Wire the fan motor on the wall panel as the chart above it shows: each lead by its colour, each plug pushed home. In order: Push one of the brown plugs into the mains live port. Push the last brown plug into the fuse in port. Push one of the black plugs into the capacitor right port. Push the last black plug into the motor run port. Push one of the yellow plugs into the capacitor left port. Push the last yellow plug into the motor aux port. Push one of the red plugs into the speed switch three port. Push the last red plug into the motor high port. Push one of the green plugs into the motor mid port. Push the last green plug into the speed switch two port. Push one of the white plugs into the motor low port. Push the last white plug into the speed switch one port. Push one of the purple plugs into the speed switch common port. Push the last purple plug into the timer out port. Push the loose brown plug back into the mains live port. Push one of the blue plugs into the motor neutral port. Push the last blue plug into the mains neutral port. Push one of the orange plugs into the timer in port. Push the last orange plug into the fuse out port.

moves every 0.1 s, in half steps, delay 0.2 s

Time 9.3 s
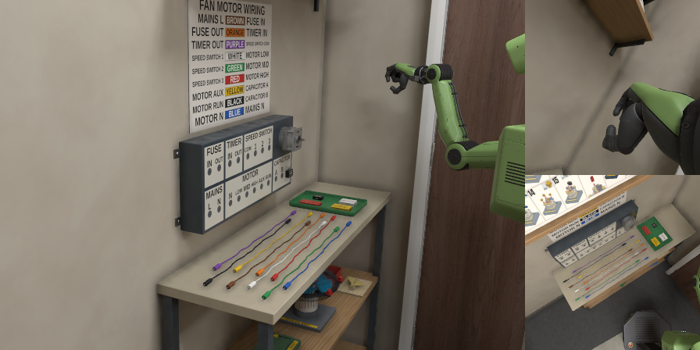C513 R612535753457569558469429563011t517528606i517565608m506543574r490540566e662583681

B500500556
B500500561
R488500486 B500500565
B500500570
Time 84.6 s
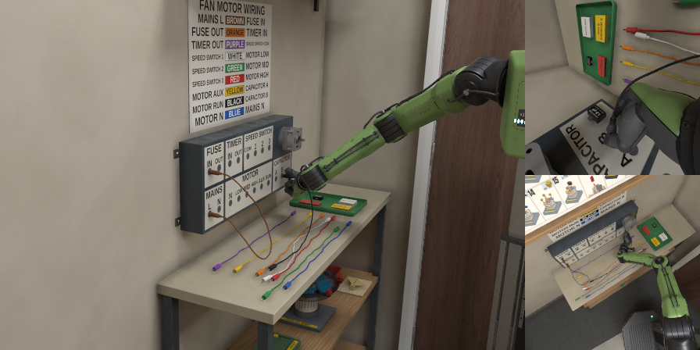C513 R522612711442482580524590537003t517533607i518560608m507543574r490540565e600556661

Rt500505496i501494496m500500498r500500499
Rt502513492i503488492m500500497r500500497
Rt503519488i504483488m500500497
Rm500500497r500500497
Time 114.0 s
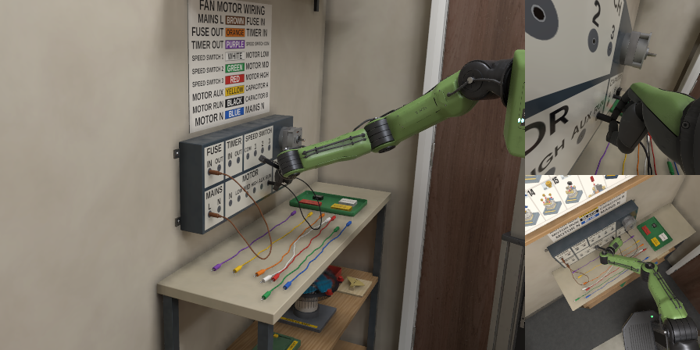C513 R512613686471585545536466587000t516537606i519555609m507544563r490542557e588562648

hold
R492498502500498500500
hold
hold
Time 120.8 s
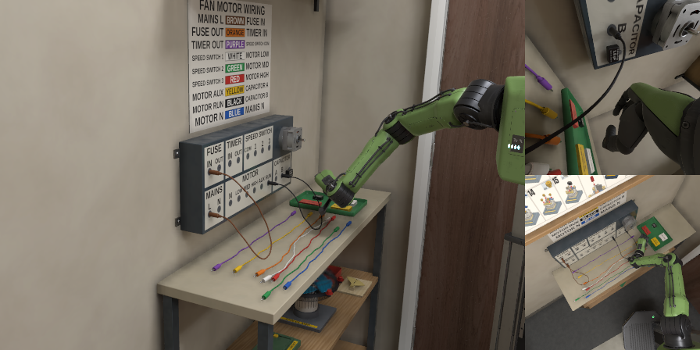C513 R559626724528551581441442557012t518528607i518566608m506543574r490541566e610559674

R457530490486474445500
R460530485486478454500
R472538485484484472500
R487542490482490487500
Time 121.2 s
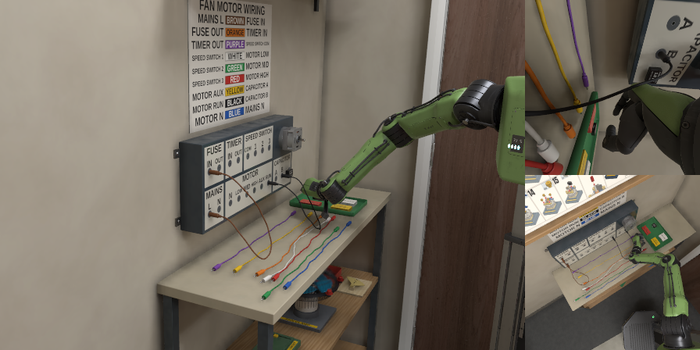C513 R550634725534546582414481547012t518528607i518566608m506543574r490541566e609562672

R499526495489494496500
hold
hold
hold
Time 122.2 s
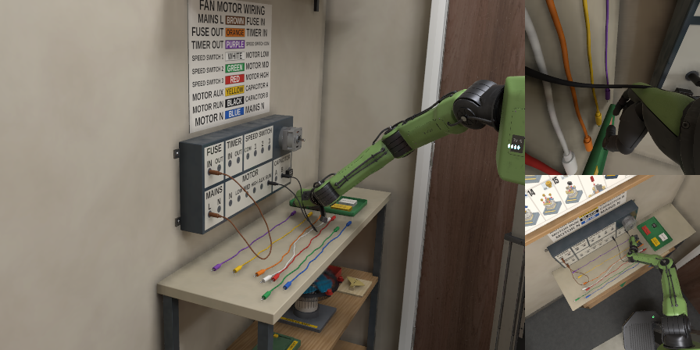C513 R545643724534551579408498540012t518528607i518566608m506543574r490541566e609569669

hold
R504492498500500500500
hold
hold
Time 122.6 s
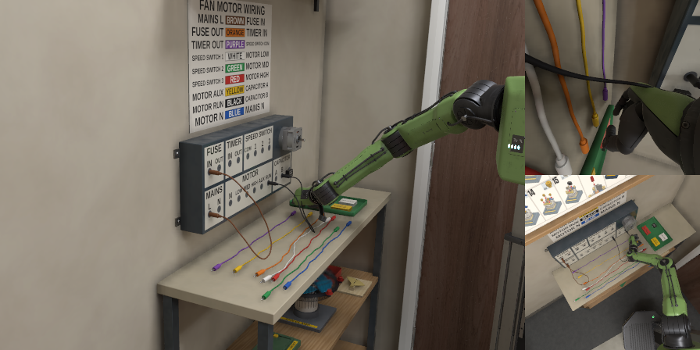C513 R544642724534550580408498540012t518528607i518566608m506543574r490541566e608569669

R509512496491500507500
R511530497485500510500
R510536499484500507500
R507530497487498502500
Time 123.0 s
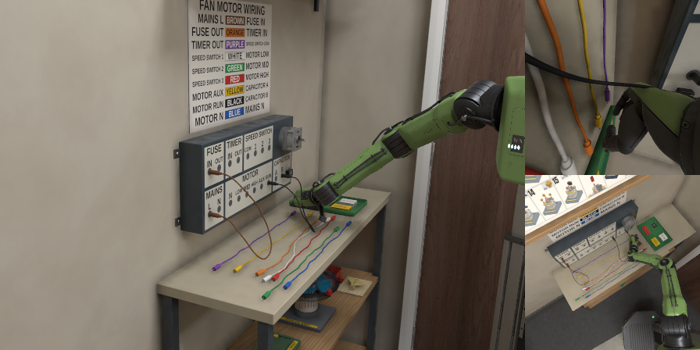C513 R544645724532554578409497540012t518528607i518566608m506543574r490541566e608569669

R505518496
R505502496497500501500t500504500i500496500
hold
Rt502504500i501495500
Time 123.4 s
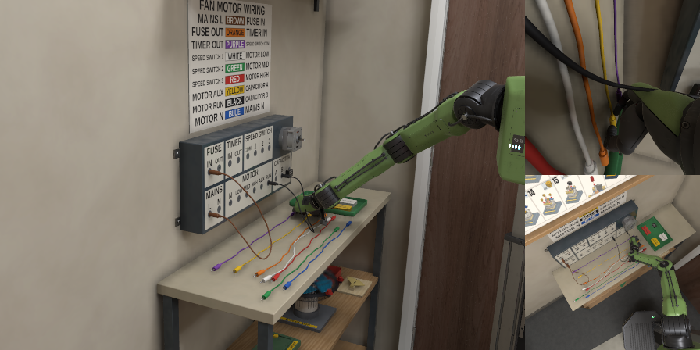C513 R545651724531560574408498540011t516529606i517566608m506543574r490541566e609573667

Ri501495500
Ri501495500
Ri501495500
Rt501497500i501494499
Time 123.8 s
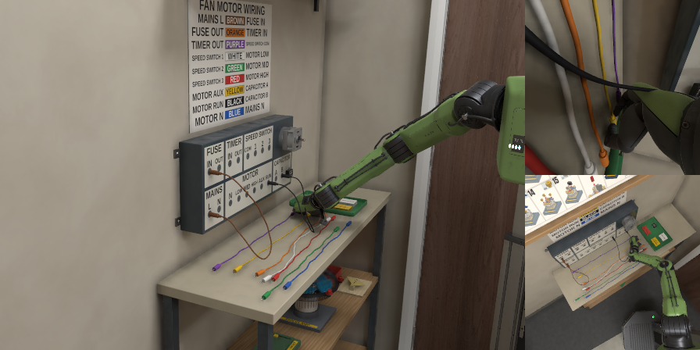C513 R544651724530560574408497540006t516532606i517564608m506543574r490541566e609573667

Ri501494499
Ri501494499
Ri501494499
Ri501494499
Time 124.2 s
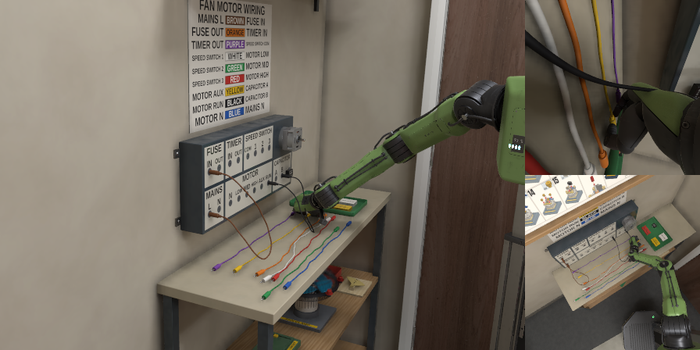C513 R544651724530560574408497540008t517530606i518562609m506543574r490541566e609573667

Ri501494499
Ri501494499
Ri501494499
Ri501494499
Ri501494499
Ri501494499
Ri501493499
hold
hold
Ri501493499
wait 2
Rt500502500i501496498r500500499
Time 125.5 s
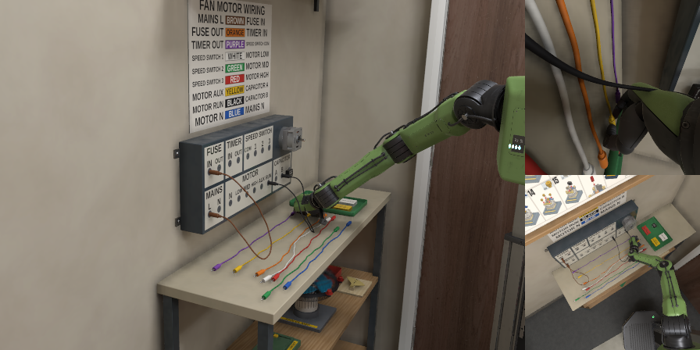C513 R544650724530560574408497540006t517530606i518557609m506543574r490541566e609573667

Rt501506498i502493495m500500497r500500497
Rt501509497i502490494
Ri502490495m500500497r500500497
Rm500500497r500500497
R509498496m500500497r500500497
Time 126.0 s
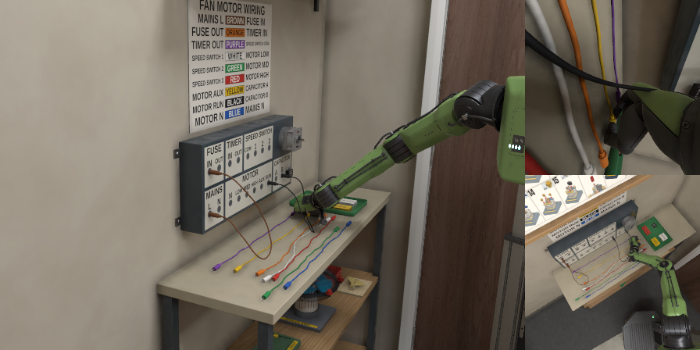C513 R544651724530560574408497540001t518533605i519556607m506543572r490541564e609573667

R508480495505498499500t500506497i501490495m500500497r500500497
R511456497513500501500i501489495m500500497r500500497
R521434508519506507500t500505497i502490495m500500497
R538430514522516513500t500506497m500500497r500501498
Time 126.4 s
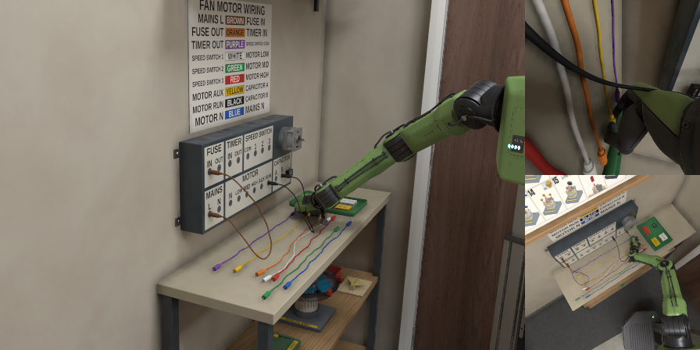C513 R545647724530557576408495540001t518534606i518556608m506544567r490541559e610570669

R556426503530526516500t500507496i502489494m500500497r500501498
R568422487536530514500m500501498
R577422462539524505500r500501499
R577426439537514492500
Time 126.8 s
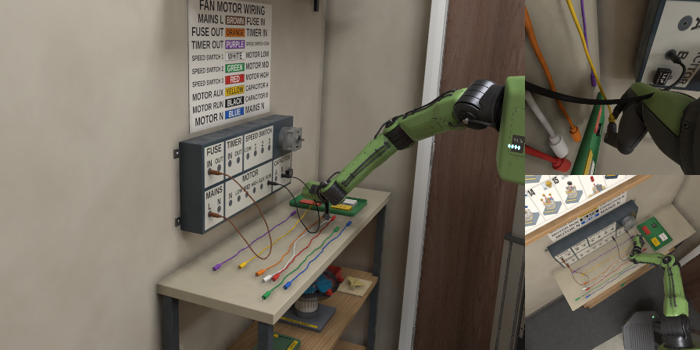C513 R555633725537544582417476550001t518534606i518555609m506544564r490542557e610562673

R551434412528504477500
R520442393516494465500
R486454387504486454500
R464468390495482446500
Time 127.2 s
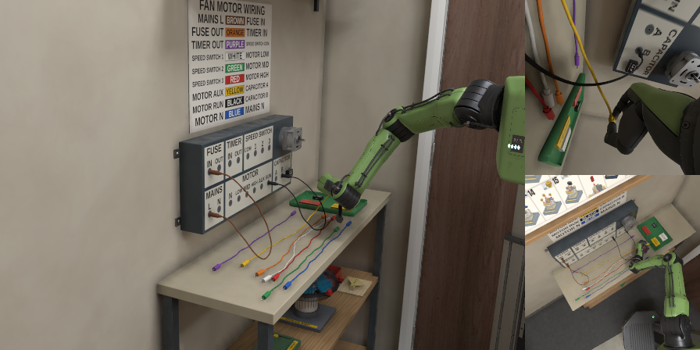C513 R565619708543522588415477547001t518534606i519555609m506544563r490542556e609556674

R447474394491478445500
R441478399488474446500
R440482406488472451500
R441488411487470455500
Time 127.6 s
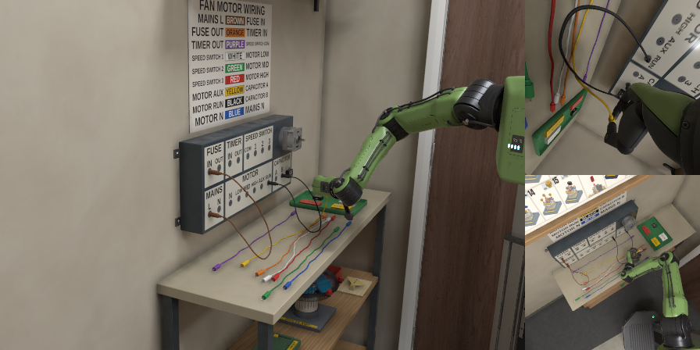C513 R554613686534512593407515532001t518534606i519555609m506544563r490542556e604557672

R449492425489474463500
R461496441491478472500
R478498466495486485500
hold
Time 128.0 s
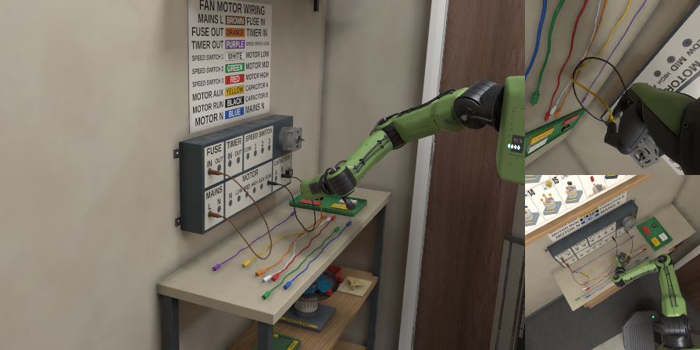C513 R544610672521513597410541514001t518534606i519555609m506544563r490542556e603563669

R500502496500500500500t500505496i502491494m500501499r500501499
Rt500503498i501493496
Rt500502498i501494496
Rm500500501r500500501
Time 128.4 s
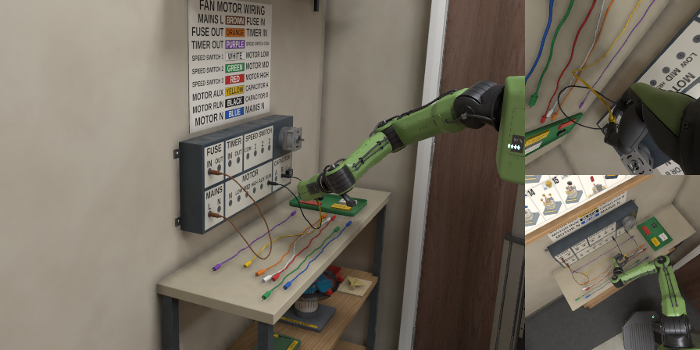C513 R542610670518513598411545510001t518534606i519555609m506545563r490543556e602565668

hold
hold
R490498485503490488500
R478494475506480475500
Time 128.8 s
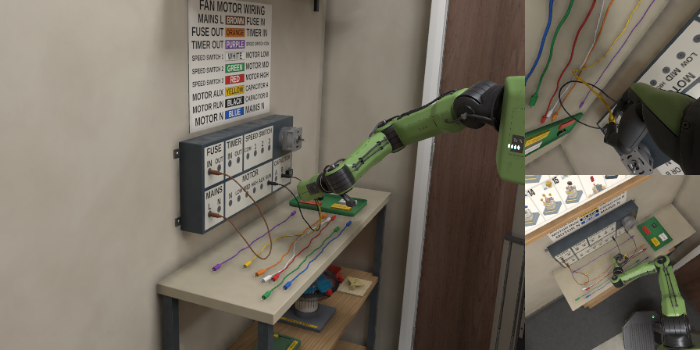C513 R542610670518513598411545510002t518534606i518556609m506545563r490543556e602565668

R466488463507472465500
R459486456510466457500m500499501r500499501
R454484452513460454500t499502498
R454486452515460455500t499503498i501492496r499500500
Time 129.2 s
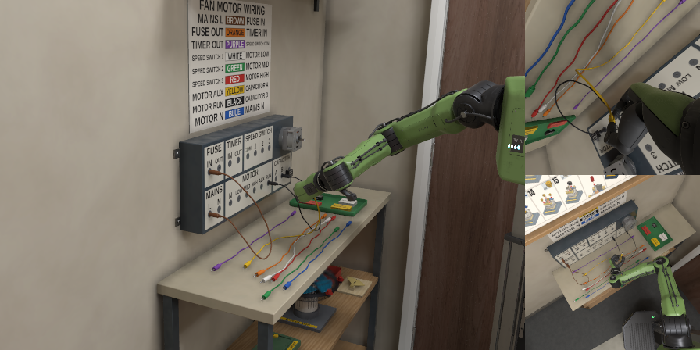C513 R536607665504507600422562499002t518534606i518556609m506545563r490543556e601567666

R460488457514464462500t500504497i502492495m500501499
R469492465513472471500t500505497i502491495r500501499
R482496475508484484500t500506496i502490494
R494500487503494495500t500507496i502489494
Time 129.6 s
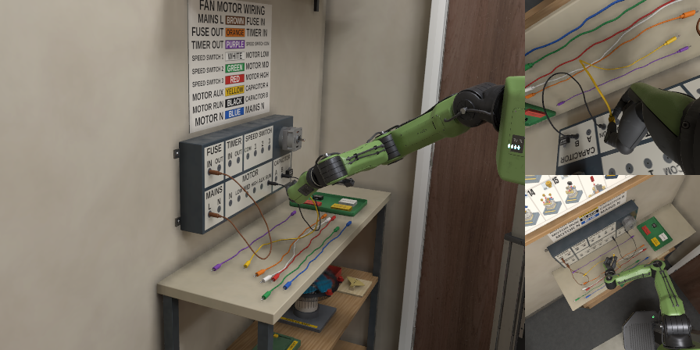C513 R526604657478501598446583487001t518534606i519556609m506545564r489543557e599573661

Rt499504497i501492495m500500499r500500499
Rt499501499i499494497
Rm500499500r500499500
Rm500499501r500499501
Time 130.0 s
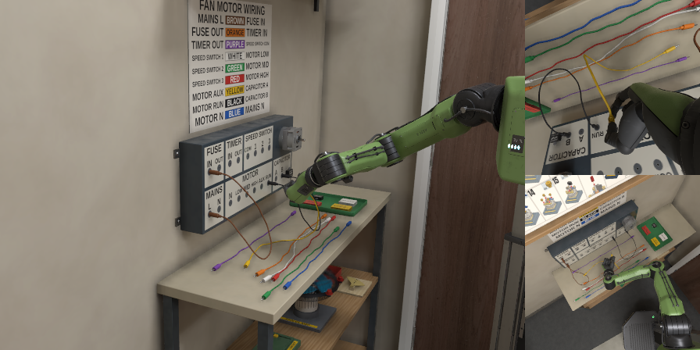C513 R524603655473500596451586486001t517534606i520555609m506545563r490543556e598575660

B500500499
B500500490
B500500473
R500504496 B500500455
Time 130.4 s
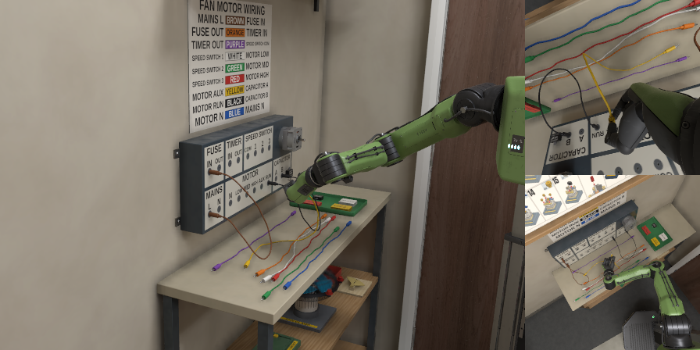C513 R524603656473500596451586486001t517534606i518555609m506544563r490542556e598575660

B500500443
B500500438
R500504496 B500500440
R500504493 B500500448
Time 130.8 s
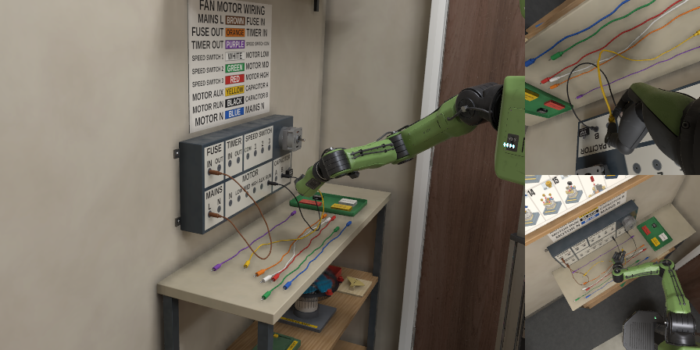C513 R537603676487500599449586494001t517534606i518555609m506544563r490542557e609575668

B500500462
R496504491 B500500480
hold
R495502490
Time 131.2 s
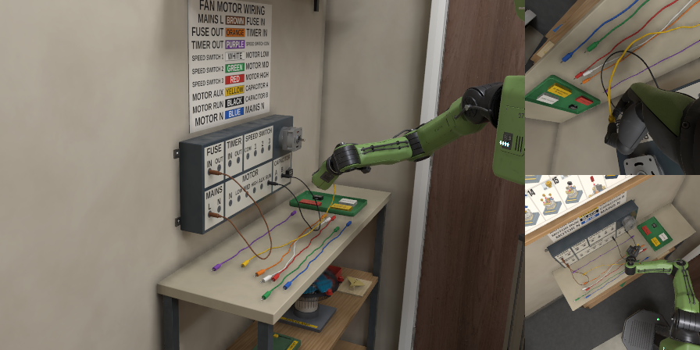C513 R553603695501500600449586501001t517534606i518555609m506544563r490542557e626575679

hold
hold
hold
R486504492502492492500
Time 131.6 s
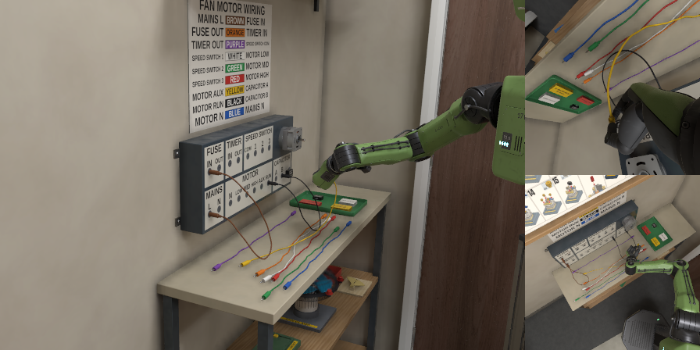C513 R553603695501500600449586501001t517534607i518555609m506544563r490542557e625575678

R469504489503482483500
R454506487504474474500
R445506486504468470500
R441510486506464466500t501503498m500500501
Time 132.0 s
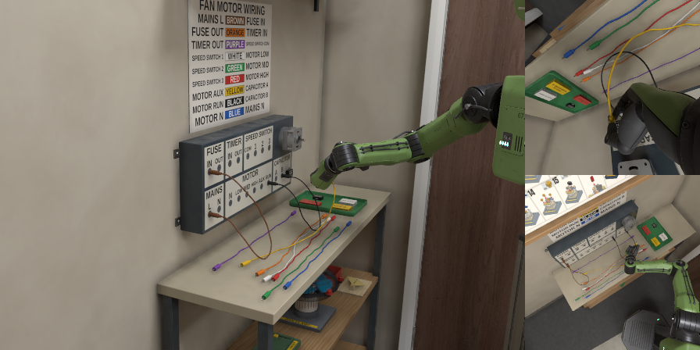C513 R549603694492499600456590497001t517534607i518555609m506544563r490542557e625576677

R441520486507464465500i502493496
R442538491505466461500t501505497i502492495m500501500r500501500
R443550498504472463500i502491495m500501499
R442538507500482477500t500506496i501490494r500501499
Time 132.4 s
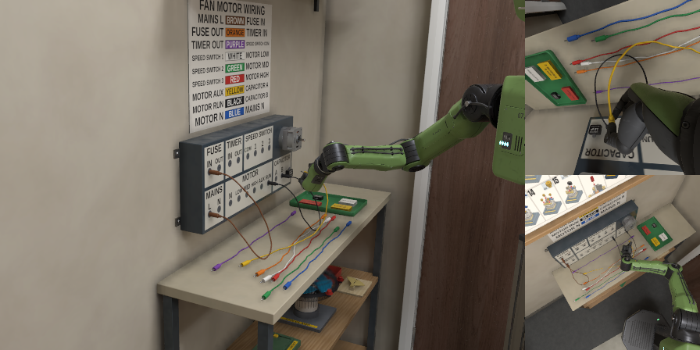C513 R536606693467501595482598493001t518534607i519555609m506544564r490542557e620581672

R440518515498492492500t500507496
R449506516496496500500
R459502510t500509495i502489493
R475502503t500507496i502490494
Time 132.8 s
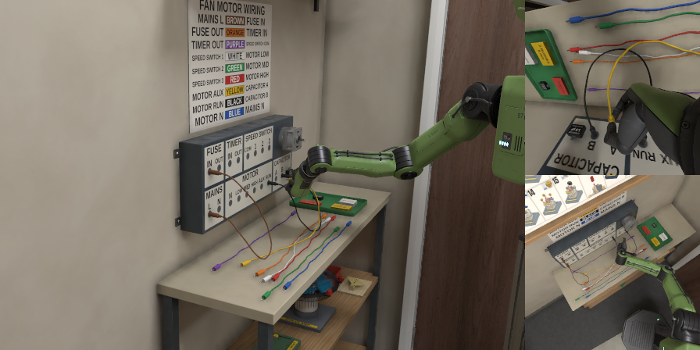C513 R524612697458507590498600491002t518534607i518555609m506545563r490544556e613586664

Rt500504498i500492496
Ri498493496
Rr500499501
Ri501493496m500500501
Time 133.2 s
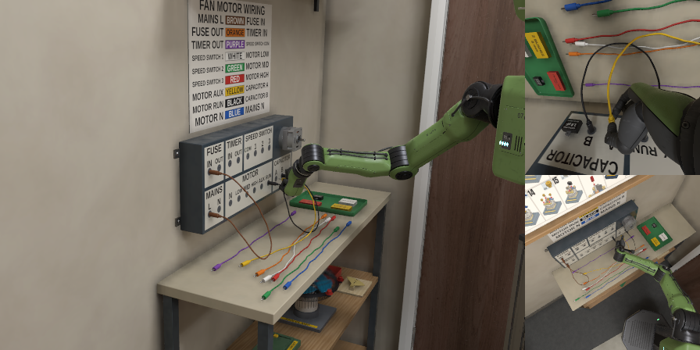C513 R520612698457508590497599490001t517534607i519555609m506545563r490544556e609585662

hold
R497504493500500500500
R496506495
R494508494
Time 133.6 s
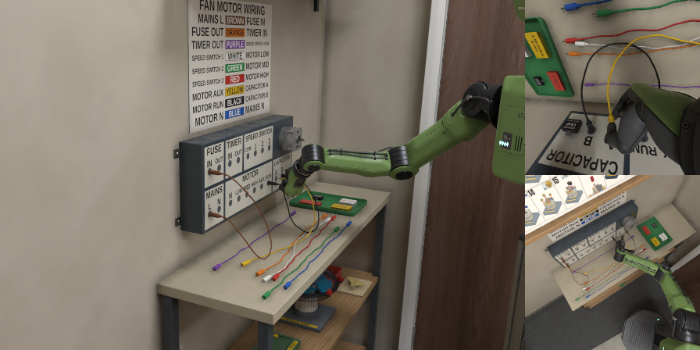C513 R520612698457508590497599490002t518534607i519555609m506545564r490543556e609585662

R494508494
hold
hold
R496500495501500503500
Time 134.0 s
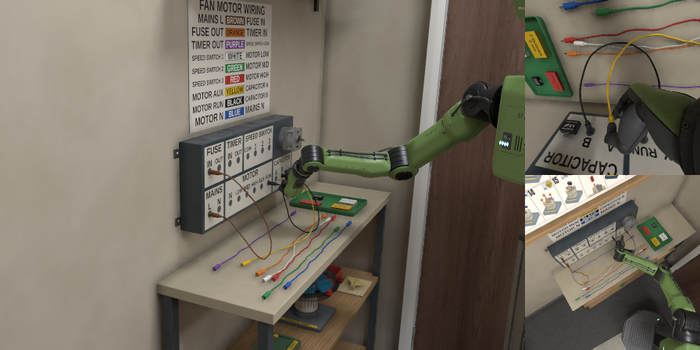C513 R519613698456509590497599489002t518534607i519555609m506545564r490543556e609586662

R493498496501498505500
R492498498
R491500499
R488502500
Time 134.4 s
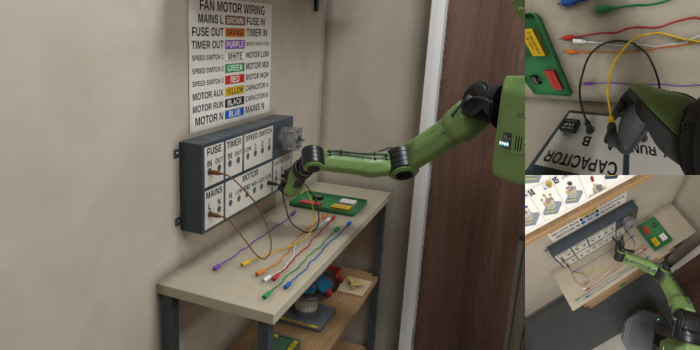C513 R519612698455507589495599489002t518534607i519555609m506545564r490543557e609585662

R487504499498502499500
R488504497
R490502497499500502500i501492496
R492502498t500506497
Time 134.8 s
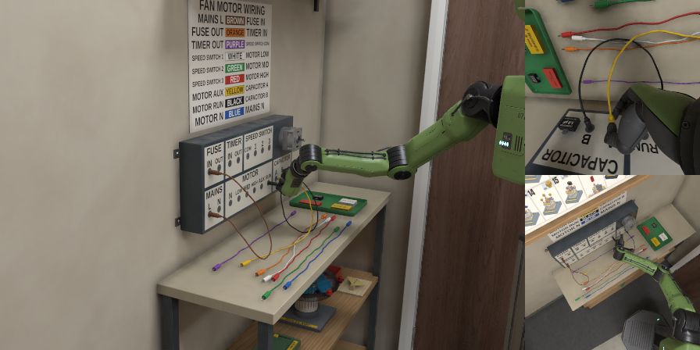C513 R517612699456508589496599488002t518534607i519555609m506545564r490543557e608585661

Ri502491495m500500499
Rt500507496i502490494
Rt500508496i502489494r500501499
Rt501511494i503487492
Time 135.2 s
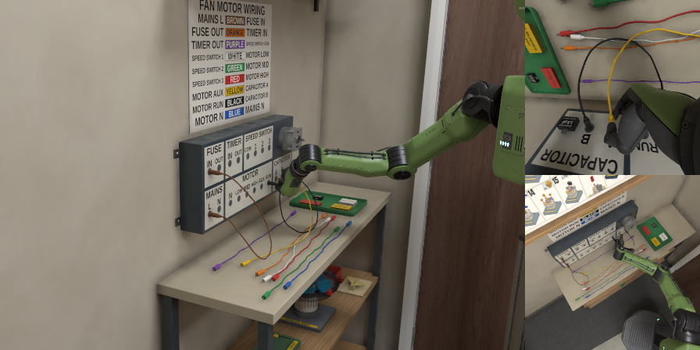C513 R516612700456508589495599488002t518534607i519555609m506545563r490543557e607585661

Rt501518490i504481487m500500501r500500501
Rt502521487i505478484r500500501
Rm500499500
Rm500500499r500500499
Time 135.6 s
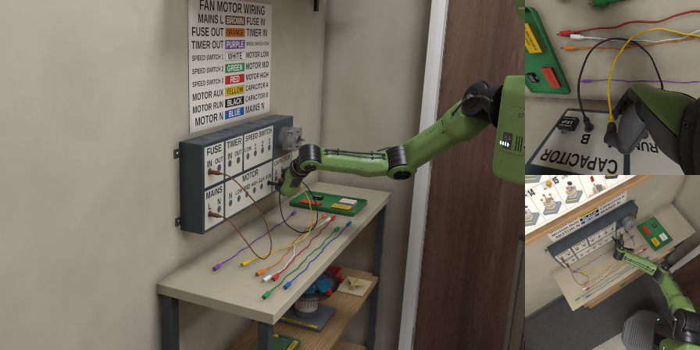C513 R516612700456508589495599488001t518534607i519555609m506545564r490543557e607585661

R491500499t502522486i505478483
R488500500
R486500501
R487502502499500502500
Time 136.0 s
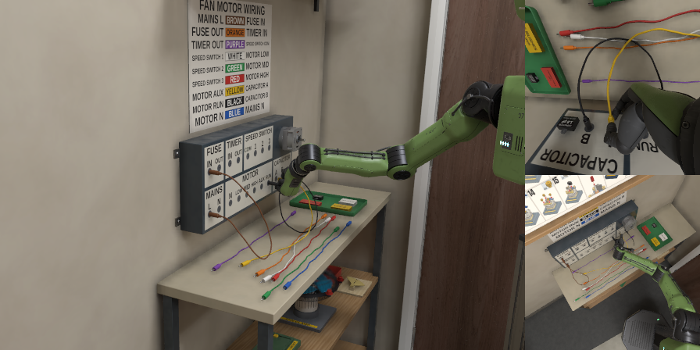C513 R516612700456508589495599488001t518534607i519555609m506545563r490543556e607585661

hold
hold
R492502498500500500500
R495502497
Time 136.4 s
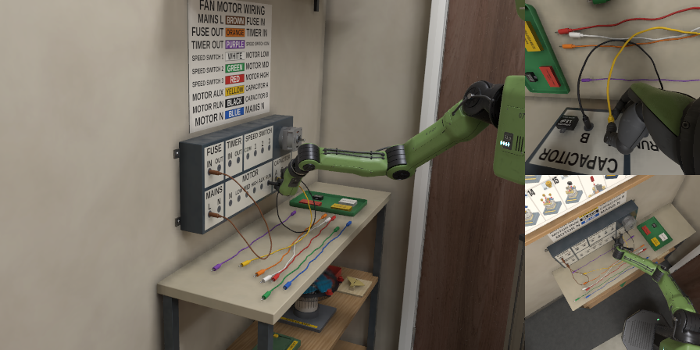C513 R515612700456509589495599488001t518534607i519555609m506545563r490543556e606585660

hold
hold
Rt501520488i504480485m500500501r500500501
Rt500512493i502491492m500499505r500498504
Rt500501498i500504497m500499508r500498508
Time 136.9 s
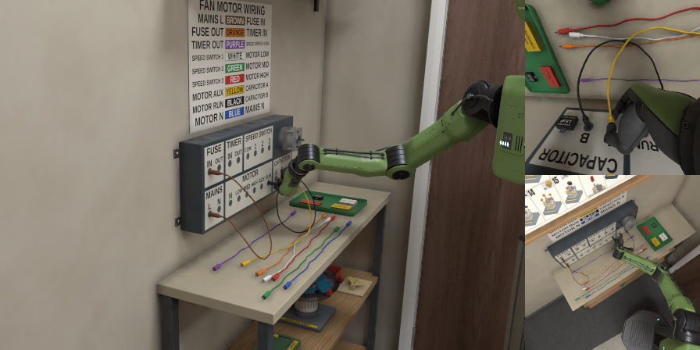C513 R515612700456509589495599488001t518534607i519555609m506545563r490543556e607585660

Rt499497500i499508498m500501507r500500507
Rt499496501i499508499m500500507r500499506
Rt499496501i499506501m500499504
Rt500499500i500502501
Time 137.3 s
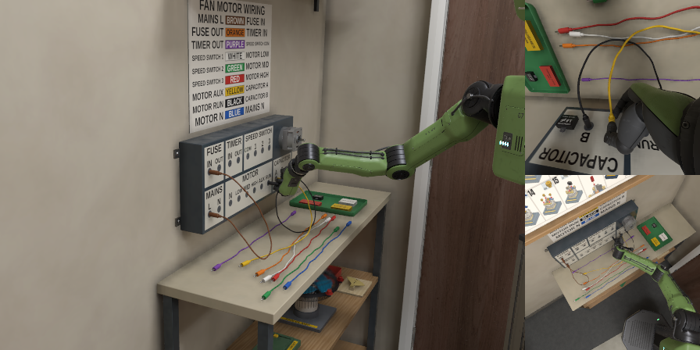C513 R515612700455509589495599488003t518533606i519558607m506544570r490541563e606585660

hold
R500502496i500499500
R505502496503500499500
R507502497t500505500i500495500
R505502496
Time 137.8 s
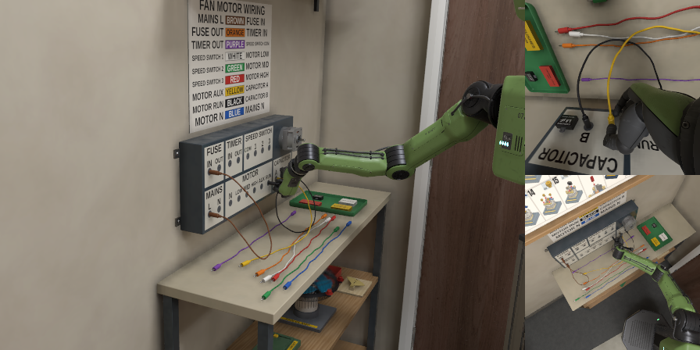C513 R515612700455508589495599488008t518530607i518563608m507543574r490540566e607585661

Ri501495500
Rt500497500i501495500
Rt500497499i501495500
Rt500502498i500496498
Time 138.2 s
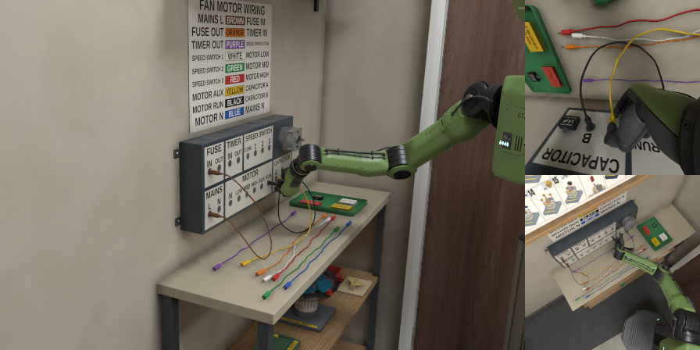C513 R516612700455508589495599489002t517534607i518559608m507543574r490540566e608585661

Rt502513494i502490494m500500498r500500498
Rt502521489i503484488m500500497r500500497
Rt503521488i504482487m500500497r500500497
Rt503521488i503481486m500500497r500500497
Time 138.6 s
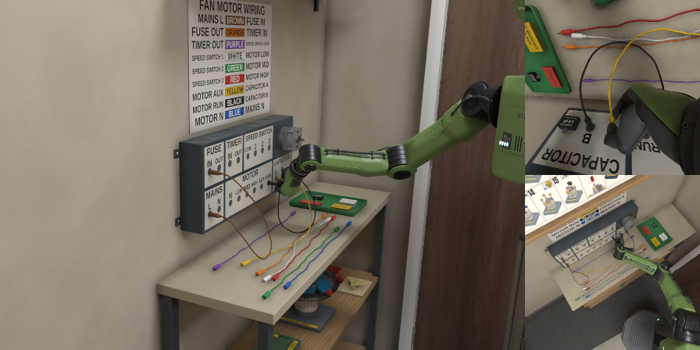C513 R516612700455508589495599489001t517533606i519555608m507543573r490540566e608585661

R493502496m500500497r500500497
R487502499m500500497r500500497
R483502501499500502500m500500497r500501497
R478502505
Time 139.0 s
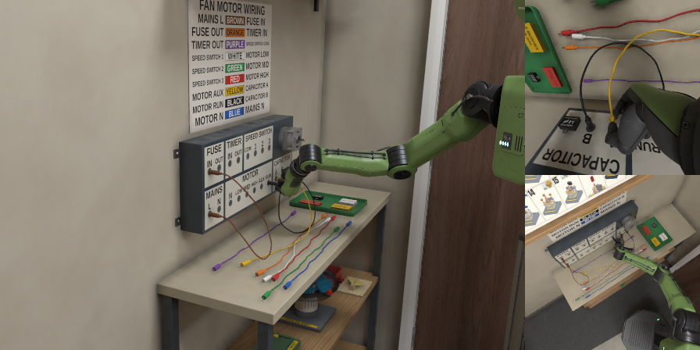C513 R517612700456508589495599489000t517534606i519556608m507543569r490540561e608585661

R474502508497500501500t502522487m500500497r500501497
R472502509
R474502508
Rm500501498r500501499
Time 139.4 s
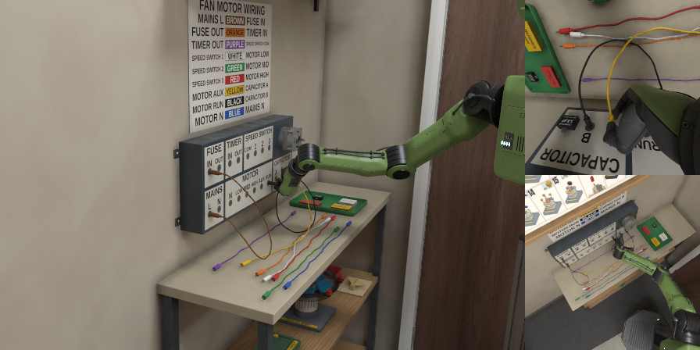C513 R515612701456509589495599488000t520534606i519556608m507543566r490541558e606585660

R485502505
R489502503
R492502502502500501500
hold
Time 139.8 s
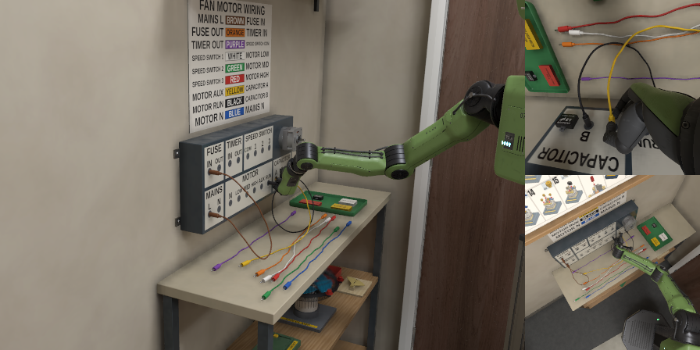C513 R514612701456509589495599487001t520534606i519556607m507544563r490542556e605584659

hold
R497502498
R503502495t500517491i503485491r500501500
Rt500506497i501494497r500501500
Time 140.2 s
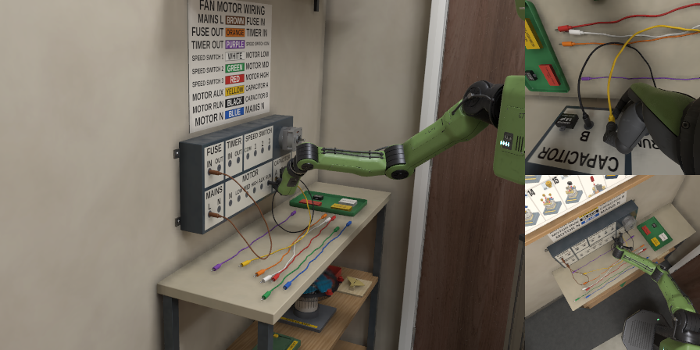C513 R514612701455509589495599488001t520534607i519556608m507544563r490542556e605585660

R502502497500502500500t500499499i500500499r500499500
Rt501497500i500502499r500499500
Rt501496500i500503499
R499502497t501495502i500504500
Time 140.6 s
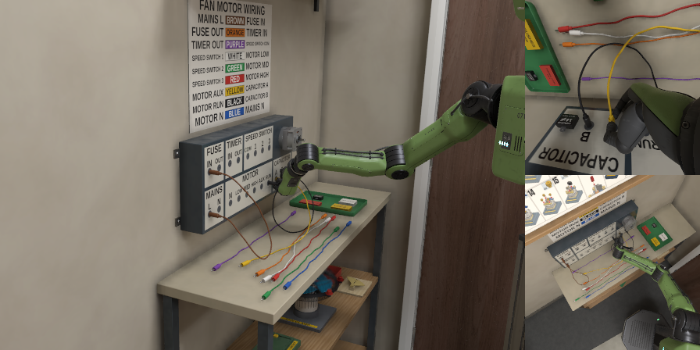C513 R515612701456508589494599488001t519534607i518556609m507544563r490543556e606585660

Rt500497500i499505500m500500501r500500501
Rt499501499m500499506r500499505
R497502489t498499499i499505500r500499505
R506500475m500500506r500499506
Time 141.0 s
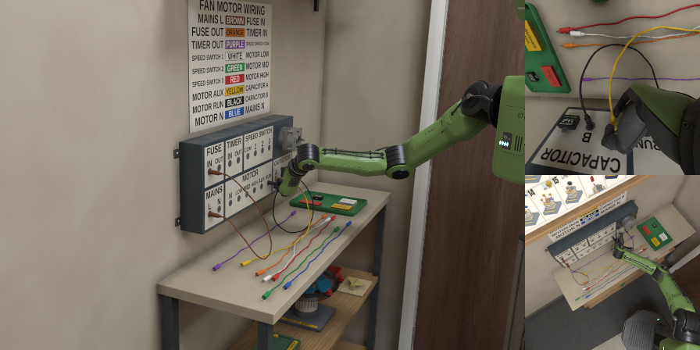C513 R515612701456508589494599488009t520529607i518562608m507544564r490542557e607585661

R515500460t499499500m500500506r500499505
R528500454499500497500t499500500r500499504
R535500453r500500502
R538498455500502500500r500500501
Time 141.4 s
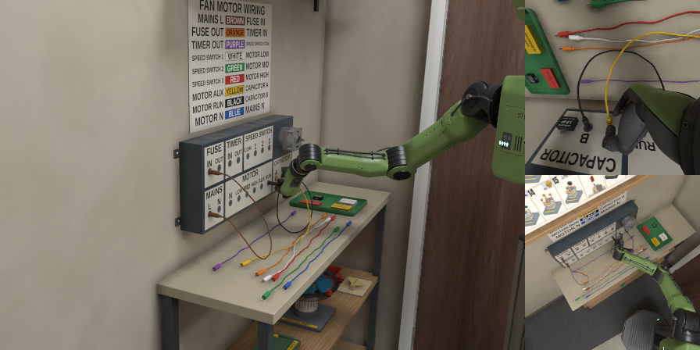C513 R517612697456509589494599488012t518528607i517566608m507543571r490541563e608586661

R540494461500506504500r500500501
R536486463493518519500
R531480460485528533500
R527486455478534540500
